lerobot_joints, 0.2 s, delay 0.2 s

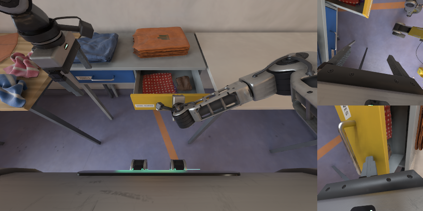R joints 76 24 -126 114 10 -79 31, 433 -85 740, 75 0 -66, 66 0 75, 0. L joints 95 64 -82 123 95 -97 -26, 375 244 967, 8 0 -100, -99 -7 -8, 105. Torso joints 357. Base. Head 0 57. Camera 109 0 1216, 54 0 -84, 0 -100 0
{"right_j1.pos": 76.2, "right_j2.pos": 23.7, "right_j3.pos": -125.8, "right_j4.pos": 114.1, "right_j5.pos": 9.8, "right_j6.pos": -79.3, "right_j7.pos": 31.0, "right_grip.pos": 0, "left_j1.pos": 95.2, "left_j2.pos": 63.6, "left_j3.pos": -82.3, "left_j4.pos": 122.8, "left_j5.pos": 94.6, "left_j6.pos": -96.8, "left_j7.pos": -26.2, "left_grip.pos": 96, "t1.pos": 356.6, "forward.pos": 0.0, "left.pos": 0.0, "turn_left.pos": 0.0, "pan.pos": 0.0, "tilt.pos": 57.4}

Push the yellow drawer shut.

{"right_j1.pos": 75.0, "right_j2.pos": 23.2, "right_j3.pos": -124.5, "right_j4.pos": 107.1, "right_j5.pos": 6.6, "right_j6.pos": -75.5, "right_j7.pos": 29.7, "right_grip.pos": 0, "left_j1.pos": 95.3, "left_j2.pos": 63.6, "left_j3.pos": -82.3, "left_j4.pos": 122.7, "left_j5.pos": 94.6, "left_j6.pos": -96.8, "left_j7.pos": -26.3, "left_grip.pos": 96, "t1.pos": 356.3, "forward.pos": 0.0, "left.pos": 0.0, "turn_left.pos": 0.0, "pan.pos": 0.0, "tilt.pos": 57.4}
